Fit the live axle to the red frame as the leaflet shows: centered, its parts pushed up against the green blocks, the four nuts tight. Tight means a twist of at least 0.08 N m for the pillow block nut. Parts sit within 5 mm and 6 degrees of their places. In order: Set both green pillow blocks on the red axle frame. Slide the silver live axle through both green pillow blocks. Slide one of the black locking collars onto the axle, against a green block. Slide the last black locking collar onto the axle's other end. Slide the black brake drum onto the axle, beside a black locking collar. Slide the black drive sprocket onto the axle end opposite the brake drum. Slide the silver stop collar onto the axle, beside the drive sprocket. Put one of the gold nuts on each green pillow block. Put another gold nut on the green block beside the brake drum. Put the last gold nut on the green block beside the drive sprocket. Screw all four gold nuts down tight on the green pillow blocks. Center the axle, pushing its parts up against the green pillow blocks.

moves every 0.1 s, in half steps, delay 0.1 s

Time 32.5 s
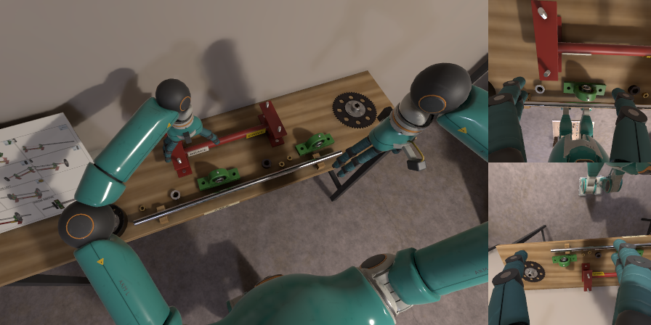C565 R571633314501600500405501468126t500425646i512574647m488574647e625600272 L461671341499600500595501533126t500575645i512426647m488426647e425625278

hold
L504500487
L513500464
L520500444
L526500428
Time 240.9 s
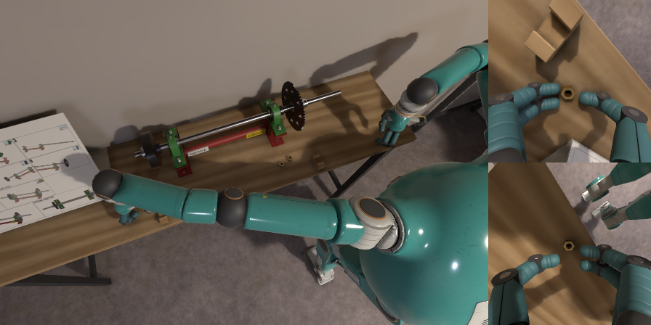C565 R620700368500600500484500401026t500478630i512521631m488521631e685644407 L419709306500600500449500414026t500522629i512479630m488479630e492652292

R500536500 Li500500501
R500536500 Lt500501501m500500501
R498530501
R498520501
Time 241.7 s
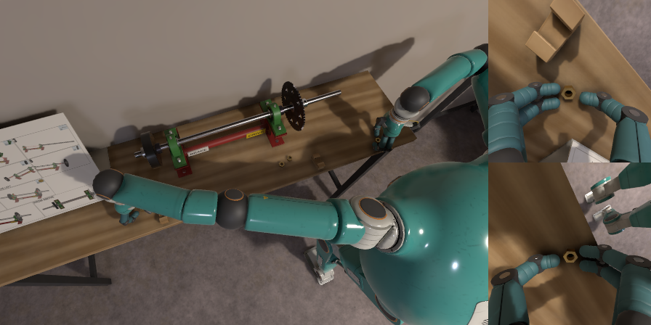C565 R621708369500600500491500400026t500478629i512521630m488521630e685650407 L419709306500600500449500414025t500522629i512480630m488480630e492652291

R498506501t500507500i500493500m500493500 Lt500490501i500504501
Rt500502500i500499500m500499500 Li500505500m500505500
Rt500503499i500498499m500498499 Lt500497500i500505500m500505500
R500504500t500502499i500499499m500499499 Lt500499500i500505500m500505500
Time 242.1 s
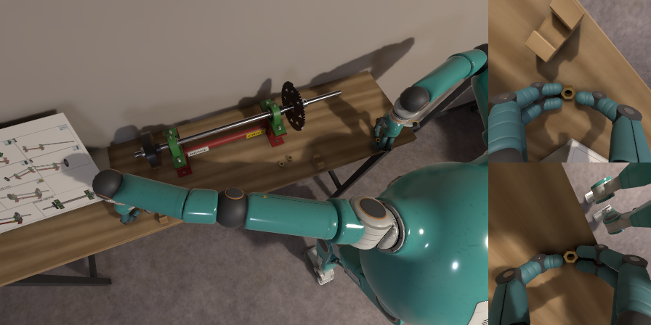C565 R620708369500600500491500400017t500483628i512517630m488517630e685650407 L419709306500600500449500414015t500515629i512483630m488483631e492652292

Lt500504500i500499500m500505500
Lt500501500i500501500m500499500
Ri500498500m500498500 Lt500499498i500501499m500499499
Lt500498499
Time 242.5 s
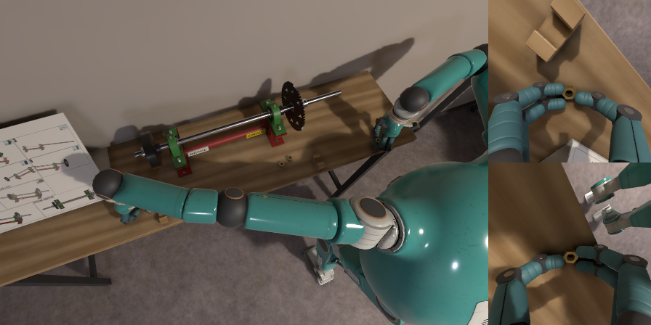C565 R620709369500600500491500400015t500484627i512516629m488516629e685650407 L419709306500600500449500414012t500515629i512485630m488488630e492652292

Rt500501500 Lt500497499i500503500m500501500
hold
Rt500502500m500499500
Ri500498500
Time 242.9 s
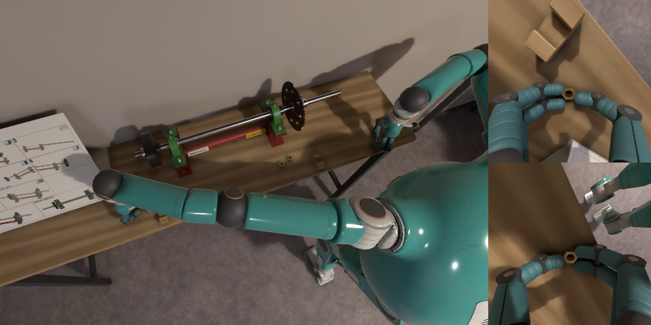C565 R620709368500600500491500400013t500485627i512515629m488514629e685650407 L419709306500600500449500414011t500514628i512485630m488487629e492653292

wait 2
R500500500m500499500 Lm500501500
Re502490499
hold
Rt500502500i500497500
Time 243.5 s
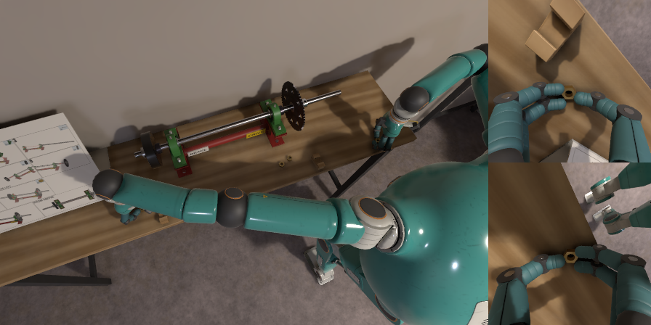C565 R620708368500600500491500400012t500485628i512515629m488513629e685649407 L419709306500600500449500414011t500514628i512485630m488488629e492652292

hold
R500498500 L498502501
R500484500m500499501 L498490501
R498464501i500497499 L500474500e502502521
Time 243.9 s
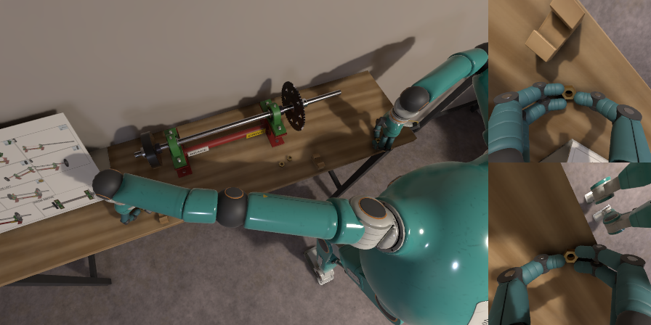C565 R621708368500600500491500400011t500486628i512515630m488513629e685649407 L419709306500600500449500414011t500514628i512485630m488489629e492653293

R498450501t500503499 L502466499i500504499m500501500
R500446500i500496499m500499500 L502468499
R500450500 L502480499t500497499
R500460500t500502500 Li500505498
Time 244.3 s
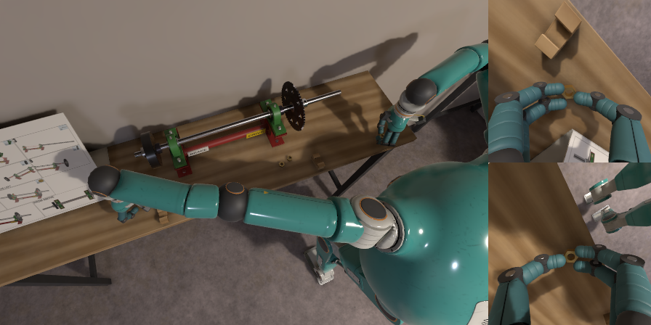C565 R620699369500600500491500400010t500486628i512515630m488512630e686643406 L419703306500600500449500414010t500514628i512485631m488489629e493652296

R500478500t500501500i500497499m500501500 Lm500501500
R500492500
Lt500497499
hold
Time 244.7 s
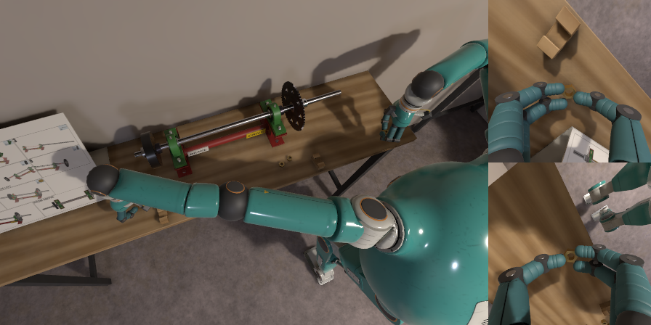C565 R620693369500600500491500400011t500486629i512515631m488513630e686641406 L419702306500600500449500414009t500514629i512485631m488490629e493651296

hold
hold
hold
R498502501
hold
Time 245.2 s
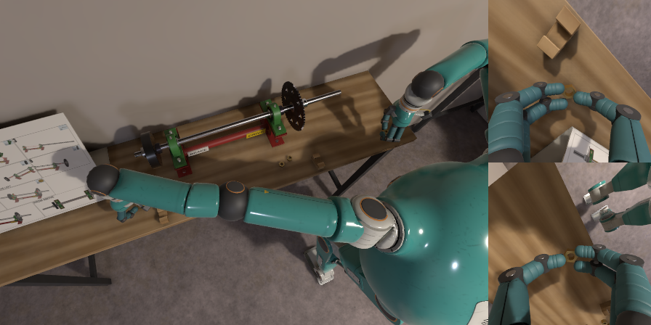C565 R620694369500600500491500400011t500486629i512515631m488513630e686641406 L419702306500600500449500414009t500514629i512485631m488490629e493651296

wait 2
Rt500502499i500497498m500499500 B500501500
B500503500
B499507500
B499511500
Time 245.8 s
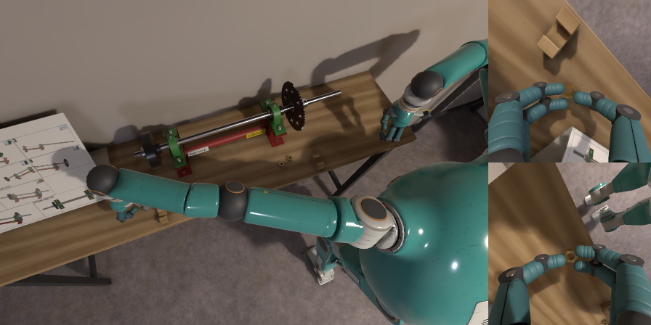C565 R620694369500600500491500400011t500486629i512515631m488512630e685641406 L419702306500600500449500414009t500514629i512485631m488490629e492651296

Ri500496499 B498515500
B498518500
B497521500
Rt500503499i500496498m500499500 Lt500497499i500506497 B497524500
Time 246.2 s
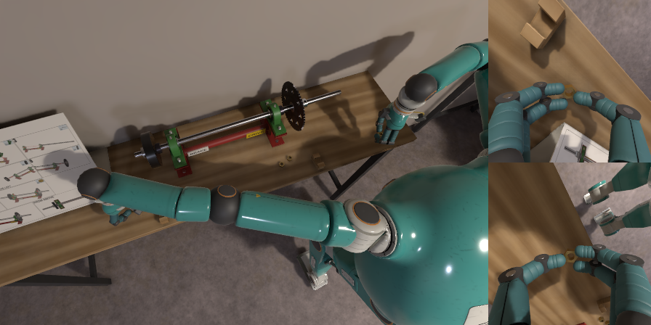C565 R615694366500600500491500400010t500486629i512515631m488512630e680641403 L413702303500600500449500414009t500514629i512485631m488490629e487651293

B497527500
B497530500
B497532500
B496534500
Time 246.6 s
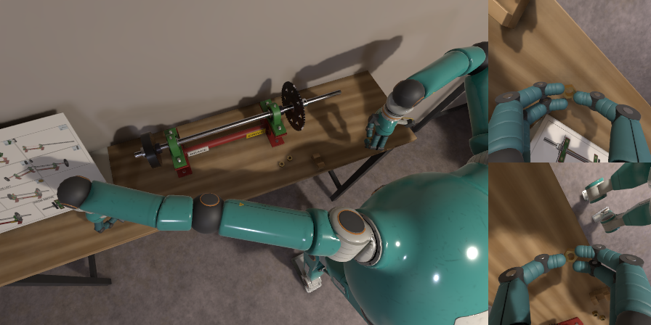C565 R604694361500600500491500400010t500486629i512515631m488511630e670641398 L403702298500600500449500414009t500514629i512485631m488490629e477651288

B496535500
B496537500
B496538500
B495539500
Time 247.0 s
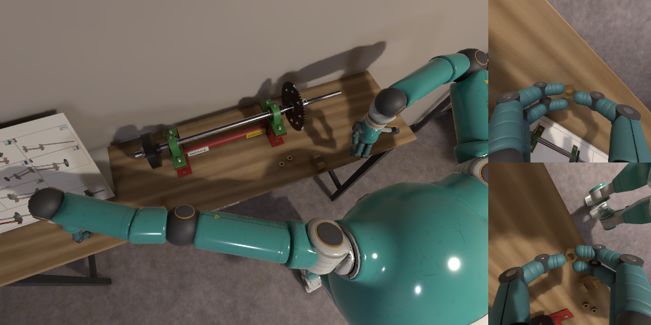C565 R591694354500600500491500400010t500486629i512515631m488511629e656641391 L390702291500600500449500414009t500514629i512485631m488490629e463651281

B495539500
B495540500
B496539500
L498500501 B496538500
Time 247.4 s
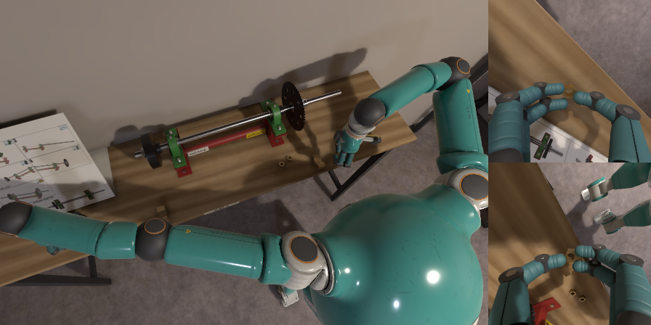C565 R576694346500600500491500400010t500486629i512515631m488511629e641641383 L374702283500600500449500414009t500514629i512485631m488490629e448651273

R500500500 B496537500
B496536500
B496535500
B496532500
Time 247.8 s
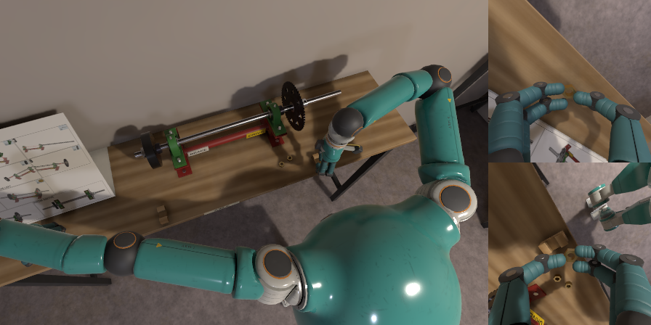C565 R561694338500600500491500400010t500486629i512515631m488511629e626641376 L360702276500600500449500414009t500514629i512485631m488490629e434652266

B496530500
B497527500
B497525500
B498522500
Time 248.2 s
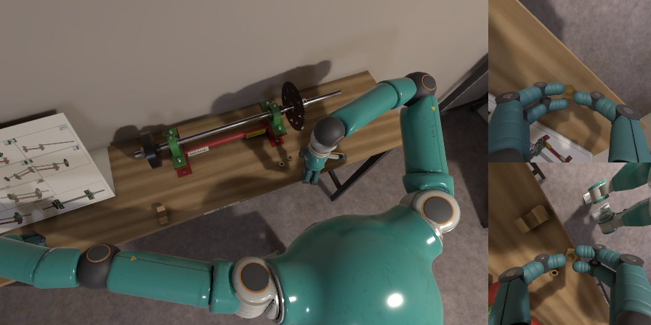C565 R549694332500600500491500400010t500486629i512515631m488511629e615641369 L348702270500600500449500414009t500514629i512485631m488490629e422652260

B498518500
B498515500
B499511500
B499508500
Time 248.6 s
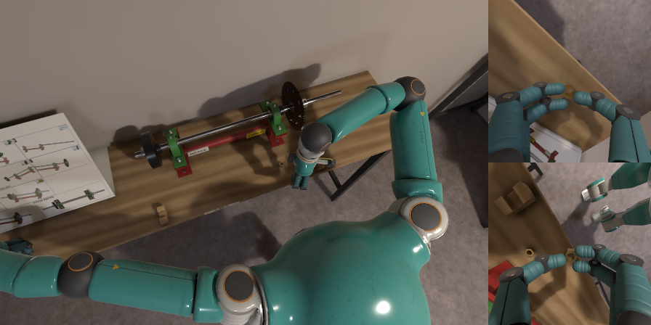C565 R542694329500600500491500400010t500486629i512515631m488511629e607641366 L341702266500600500449500414009t500514629i512485631m488490629e414652256

hold
hold
hold
hold
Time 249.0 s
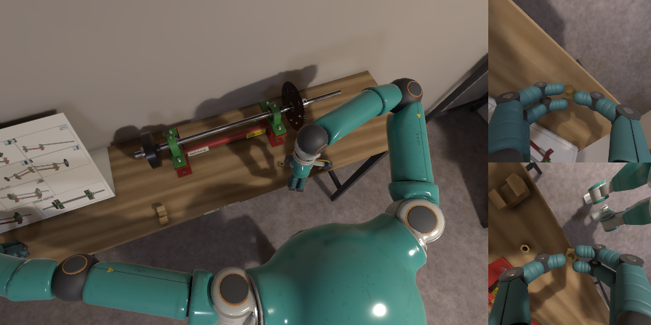C565 R540694327500600500491500400010t500486629i512515631m488511629e605641365 L339702265500600500449500414009t500514629i512485631m488490629e413652255

hold
hold
hold
hold
R497490511500508500500 L506494508e503470462
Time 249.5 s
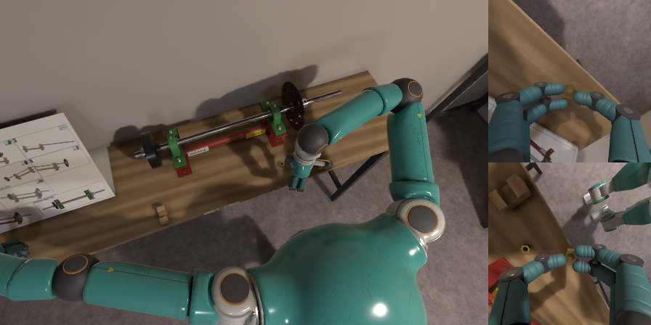C565 R540694328500600500491500400010t500486629i512515631m488511629e606641365 L339702265500600500449500414009t500514629i512485631m488490629e413652255

R493478522500516500500 L517490516
R492472527500522500500 L525488518500502500500
R487462540500532500500 L538482534500504500500
R481450555500542500500 L551474550502504499500
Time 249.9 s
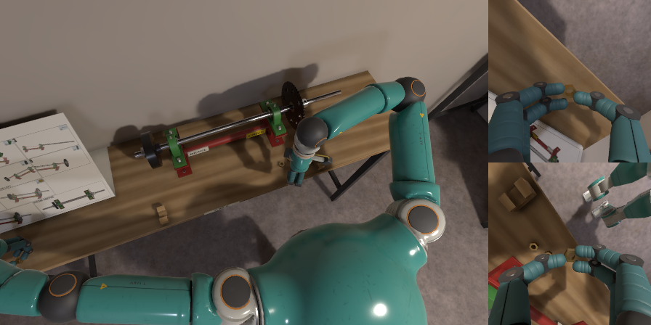C565 R539690331500600500481500402010t500486629i512515631m488511629e606639364 L342700268500600500448499414009t500514629i512485631m488490629e413644245

R478440566500550500500 L564468561502504499500
R475438574500556500500 L573464566500506500500
R472444585500562500500 L578462572500506500500
R470452590500562500500 L579462574499506498500
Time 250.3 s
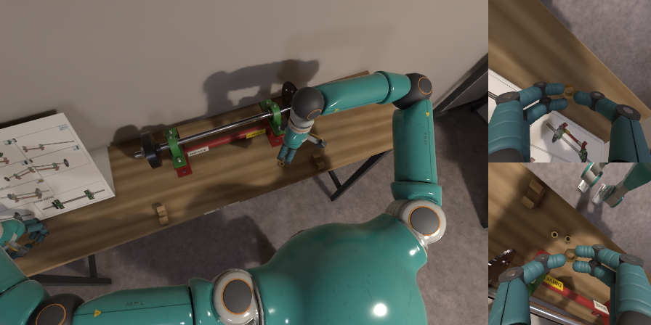C565 R534678345500600500447500415010t500486629i512515631m488511629e606633363 L355694280499600500445500416009t500514629i512485631m488490629e415640235

R468464594502562499500t500503498i500495498e471478492 L577462575501506497500
R465476597502562499500m500499500e467468488 L576462573501506497500
R464488600502562499500t500504498e460476489 L578462572499506498500
R465498602500562500500i500494497e452492494 L578462572499506498500
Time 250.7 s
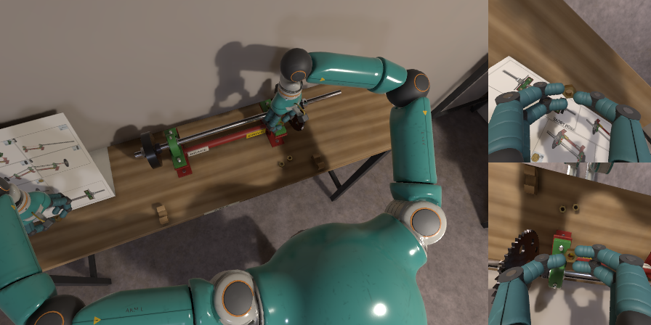C565 R527670364500600499415500448010t500486629i512515631m488511629e601628361 L371685296499600500442500419009t500514629i512485631m488490629e415638236

R466508599500558500500 L577462575502506499500
R467508592503554501500 L576462573502506499500
R474508575503544501500 L578462572499506498500
R480508553502532499500 L576462573499506498500e509478556
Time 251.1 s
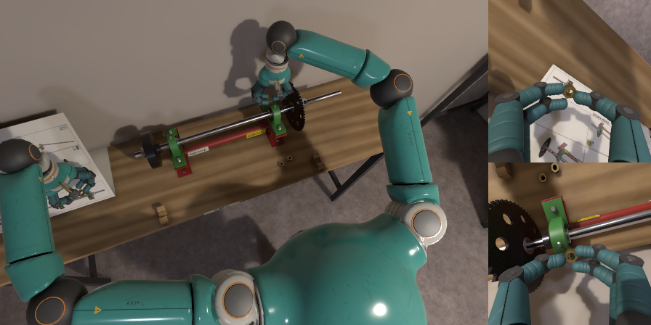C565 R519670387500600499400500493009t500486629i512515631m488510629e586629359 L390676313499600500438500421009t500514629i512485631m488490629e415635247

R489506531502518499500 L576462573500506500500
R496502513 L576462573500506500500
L578462572499506498500
L578462572501504497500
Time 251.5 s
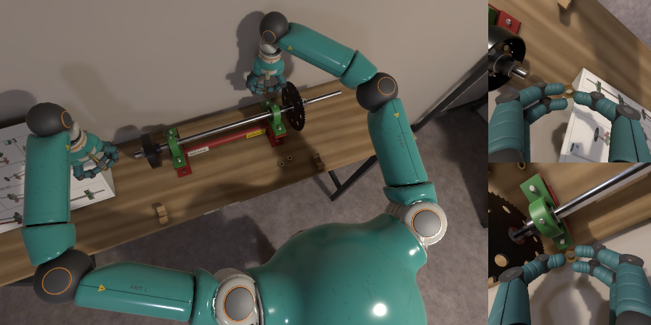C565 R517671392500600500400500505009t500486629i512515631m488510629e582629359 L404669327499600500435499424009t500514629i512485631m488490629e418632257

L578470572502504499500
L579480574500506500500
L581492577500508500500
L581506577500506500500e540488572
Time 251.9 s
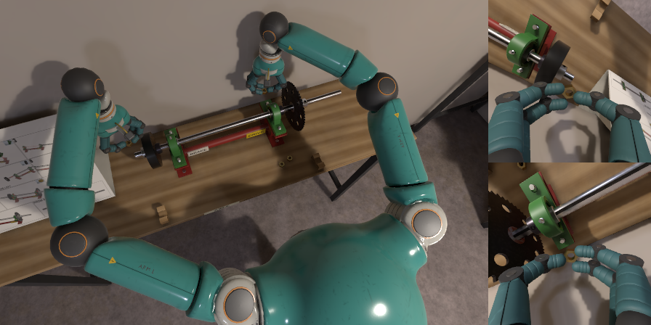C565 R517671392500600500400500504009t500486629i512515631m488510629e582629359 L421663343500600500432500426009t500514629i512485631m488490629e423628273

L576524573500506500500
L571534567502506499500
L558538555502504499500
L541532540
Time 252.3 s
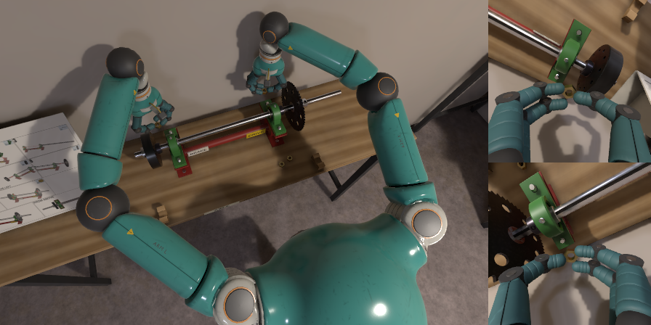C565 R517671392500600500400500504009t500486629i512515631m488510629e582629359 L438667359500600500429500430009t500514629i512485631m488490629e431627287

L523520522500502500500
L509508509
hold
hold
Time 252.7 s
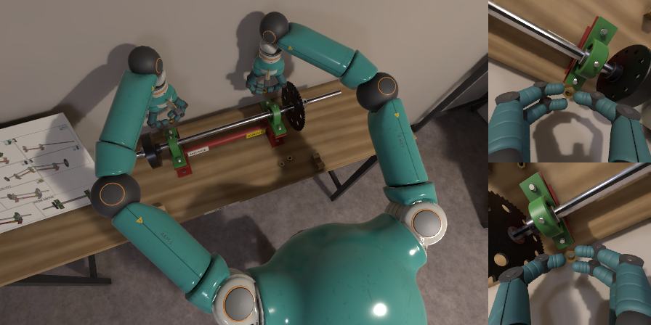C565 R517671392500600500400500504009t500486629i512515631m488510629e582629359 L444671365500600500428500431009t500514629i512485631m488490629e435629293

hold
R505518497 L494518501
R511536494 L488536504
R512540496 L486542503
R511534499 L488538502
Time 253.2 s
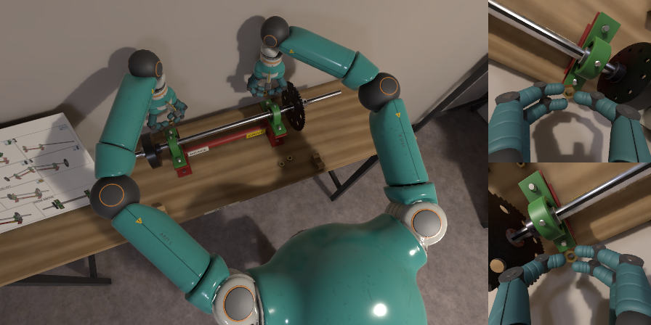C565 R518674392500600500400500504009t500486629i512515631m488510629e584631360 L442675365500600500428500431009t500514629i512485631m488490629e434631292

R509532500 L489532497
R510528502 L491530496
R508524503 L491524496
R506518503 L490518498
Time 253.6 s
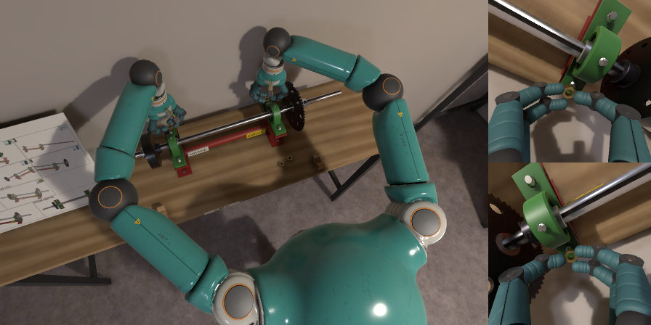C565 R520681392500600500400500504009t500486629i512515631m488510629e588634362 L440682365500600500428500431009t500514629i512485631m488490629e432634292

R503512501 L493514499
R503510501 L496512497
hold
R500506500
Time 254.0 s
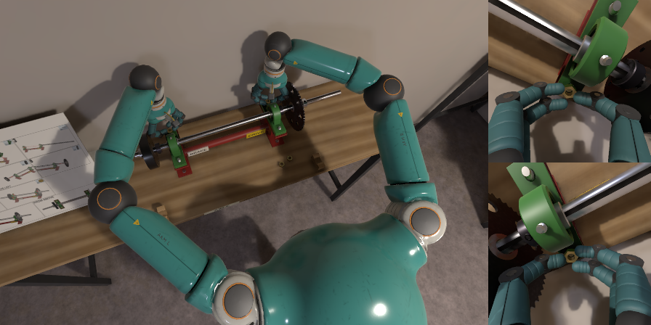C565 R521684392500600500400500504009t500487629i512515631m488510630e590635362 L439685364500600500428500431009t500514629i512485631m488490629e430635291

L500504500
hold
R500504500
hold
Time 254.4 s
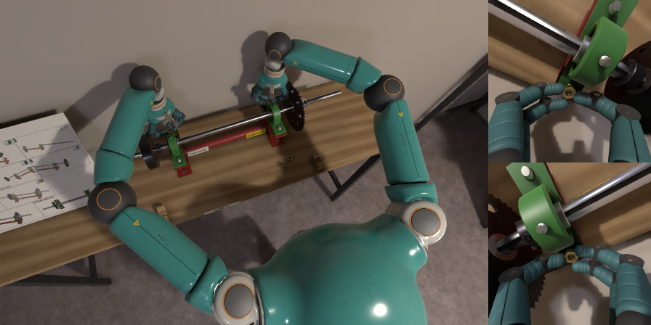C565 R521684392500600500400500504009t500487629i512515631m488510629e590635362 L439685364500600500428500431009t500514629i512485631m488490629e430635291

hold
Rt500503499i500495498 Lt500498500i500505498m500501500
Rt500501499i500498499 Lt500499500i500502499m500501500
Rt500499500i500501500m500501500 Lt500501500i500499500m500499500
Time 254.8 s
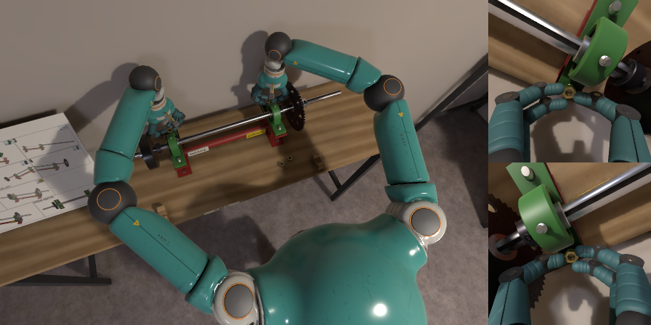C565 R521684392500600500400500504009t500487629i512515631m488510630e590635362 L439685364500600500428500431009t500514629i512485631m488490629e430635291

Rt500497500i500502500m500502500 Lt500502500i500498500m500497500
Rt500496500i500504500m500504500 Lt500504500i500496500m500495500
hold
Ri500502500 Lt500503500
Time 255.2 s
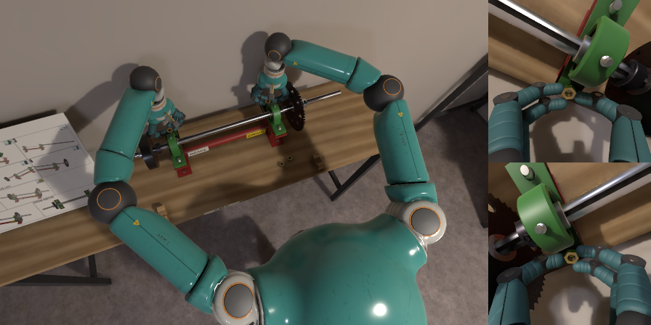C565 R521685392500600500400500504013t500484629i512517631m488512630e590635362 L439686364500600500428500431013t500515629i512483631m488489629e430635291

Rt500498500i500499500 L500500500t500502500i500501500
R500498500i500499500 L500498500t500502500
R500490500 L500492500
R500482500 L500482500
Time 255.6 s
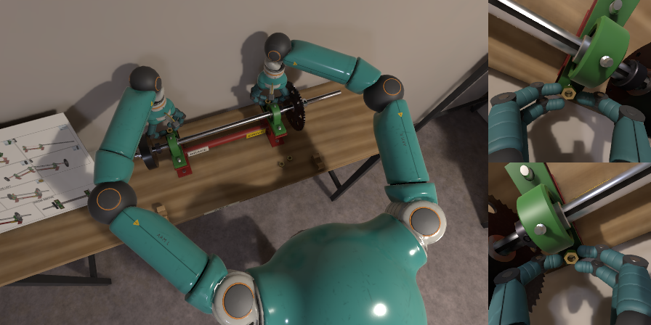C565 R521685392500600500400500504017t500482629i512518631m488514630e590635362 L439686364500600500428500431017t500518629i512482630m488486629e430635291

R497476499 L505476502
R490470498 L510472502
R484460499m500502500 L513464504t500499500m500497500
R480456501m500503501 L513456504m500497501
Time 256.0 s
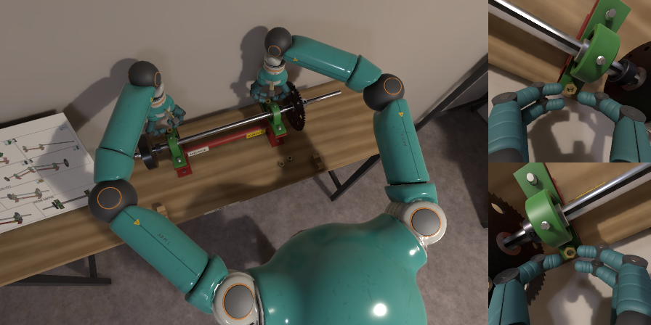C565 R520680392500600500400500504017t500482629i512518631m488514630e588633361 L440681365500600500428500431018t500519629i512483630m488486629e432634291

R482458505t500500501 L513454504
R485466506 L510464502
R491480505 L504480500
L502494499
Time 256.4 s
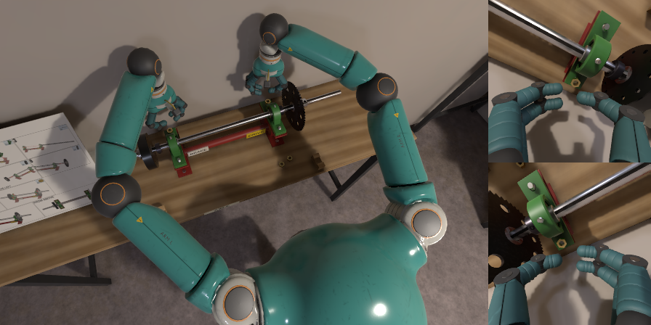C565 R517671393500600500400500504019t500481629i512518631m488517630e581630359 L443672365500600500428500431018t500518629i512483630m488483630e434630293

hold
Lm500499500
hold
hold
L522494495500512500500t500504500i500496500m500496500
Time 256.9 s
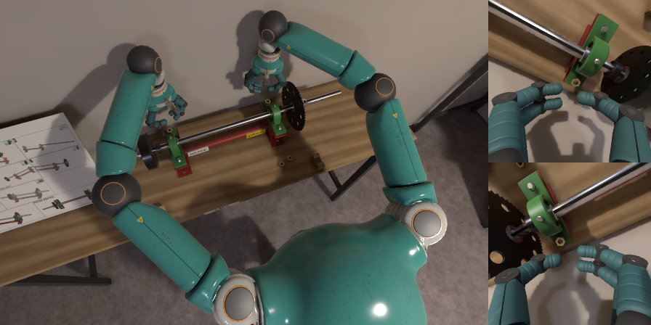C565 R516670393500600500400500504019t500481630i512518631m488517630e581629358 L443671365500600500428500431018t500518629i512483630m488483630e435630293

L551490489500524500500
R500500500 L578494484500534500500e504486495
L593502479500540500500
L599514478500548500500
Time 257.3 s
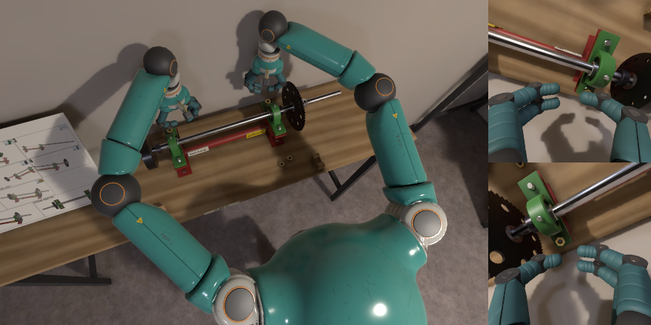C565 R516670393500600500400500504019t500481630i512518631m488517630e580629358 L455670363500600500416500446026t500522629i512479631m488479630e435628293

L601522477500554500500
L599530478499554498500
L597534479499550498500
L597538479500550500500
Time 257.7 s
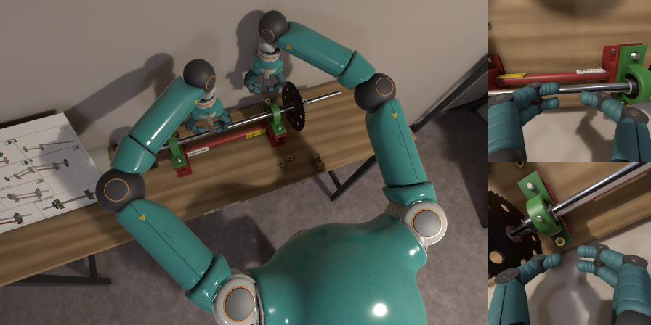C565 R516670393500600500400500504019t500481630i512518631m488517630e580629358 L476675358500600500402500481026t500522629i512479631m488479630e437628295

L597538479500550500500
L595540480499548498500
L595540480499548498500e536506535
L595540480500548500500e543508539
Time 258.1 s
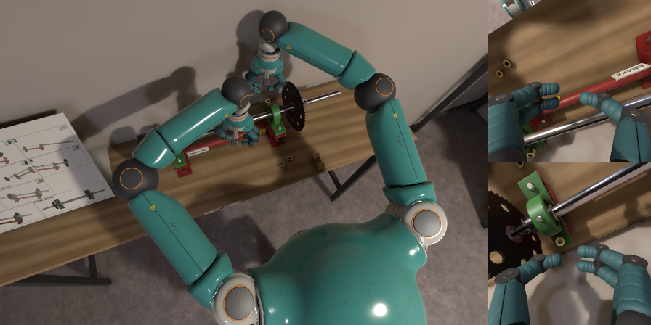C565 R516670393500600500400500504019t500481630i512518631m488517630e580629358 L497684354500600500402500518026t500522629i512479631m488479630e442631302

L597538479500548500500
L597540479499548498500
L594538480499546498500
L586534482500542500500
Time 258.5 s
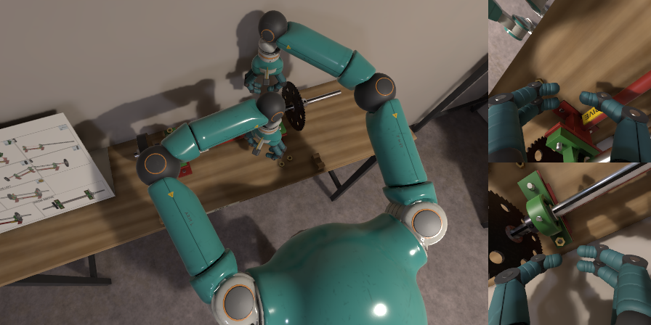C565 R516670393500600500400500504019t500481630i512518631m488517630e580629358 L518692349500600500414500552026t500522629i512479631m488479630e452634310

L575530483502538499500
L553522488502528499500
L532514492500516500500
L514506497
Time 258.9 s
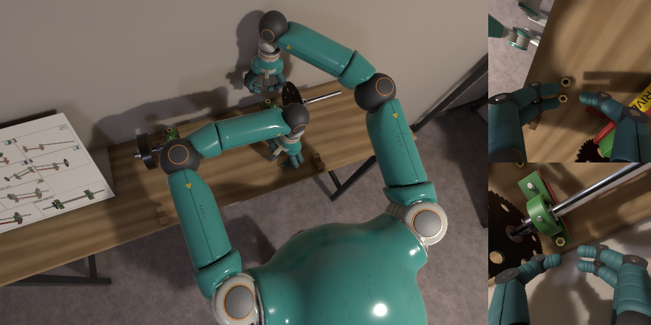C565 R516670393500600500400500504019t500481630i512518631m488517630e580629358 L532698346500600500430499571026t500522629i512479631m488479630e463637317

L504502500499502498500
hold
hold
hold
